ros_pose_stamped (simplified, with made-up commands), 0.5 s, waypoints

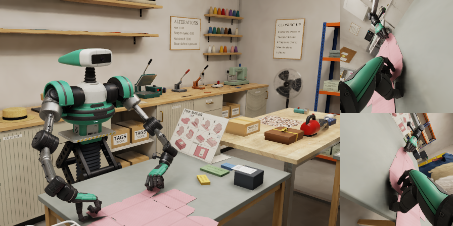R 554 -348 9, 26 17 -95, 0 99 17, 21, tips 17 22 106, 17 73 108, 6 44 75, -10 41 66, -21 39 59. L 556 12 7, 25 -17 -95, 0 99 -17, 21, tips 16 -22 106, 17 -73 107, 7 -43 75, -10 -40 66, -21 -39 60. Base. Camera 1655 -1030 726, -68 70 -21, 72 70 1
right_pose: {position: {x: 0.5542, y: -0.3482, z: 0.0089}, orientation: {x: 0.011, y: 0.988, z: 0.085, w: 0.128}}
right_gripper: {position: 0.0210}
right_thumb: {thumb_x: 0.0166, thumb_y: 0.0221, thumb_z: 0.1061}
right_index: {index_x: 0.0166, index_y: 0.0725, index_z: 0.1075}
right_middle: {middle_x: 0.0063, middle_y: 0.0437, middle_z: 0.0747}
right_ring: {ring_x: -0.0098, ring_y: 0.0406, ring_z: 0.0661}
right_little: {little_x: -0.0213, little_y: 0.0391, little_z: 0.0594}
left_pose: {position: {x: 0.5556, y: 0.0119, z: 0.0074}, orientation: {x: -0.009, y: 0.988, z: -0.085, w: 0.128}}
left_gripper: {position: 0.0206}
left_thumb: {thumb_x: 0.0165, thumb_y: -0.0225, thumb_z: 0.1058}
left_index: {index_x: 0.0166, index_y: -0.0726, index_z: 0.1073}
left_middle: {middle_x: 0.0065, middle_y: -0.0435, middle_z: 0.0747}
left_ring: {ring_x: -0.0099, ring_y: -0.0401, ring_z: 0.0664}
left_little: {little_x: -0.0213, little_y: -0.0391, little_z: 0.0597}
base: {forward: 0.0000, left: 0.0000, turn_left: 0.000}

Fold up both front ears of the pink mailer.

right_pose: {position: {x: 0.5535, y: -0.3038, z: 0.0285}, orientation: {x: 0.012, y: 0.987, z: 0.098, w: 0.129}}
right_gripper: {position: 0.0214}
right_thumb: {thumb_x: 0.0167, thumb_y: 0.0214, thumb_z: 0.1063}
right_index: {index_x: 0.0165, index_y: 0.0720, index_z: 0.1073}
right_middle: {middle_x: 0.0063, middle_y: 0.0438, middle_z: 0.0747}
right_ring: {ring_x: -0.0099, ring_y: 0.0406, ring_z: 0.0667}
right_little: {little_x: -0.0207, little_y: 0.0386, little_z: 0.0593}
left_pose: {position: {x: 0.5553, y: -0.0327, z: 0.0277}, orientation: {x: -0.010, y: 0.987, z: -0.096, w: 0.130}}
left_gripper: {position: 0.0221}
left_thumb: {thumb_x: 0.0166, thumb_y: -0.0206, thumb_z: 0.1064}
left_index: {index_x: 0.0162, index_y: -0.0727, index_z: 0.1072}
left_middle: {middle_x: 0.0066, middle_y: -0.0435, middle_z: 0.0748}
left_ring: {ring_x: -0.0099, ring_y: -0.0402, ring_z: 0.0667}
left_little: {little_x: -0.0207, little_y: -0.0391, little_z: 0.0591}
base: {forward: 0.0003, left: -0.0001, turn_left: 0.000}
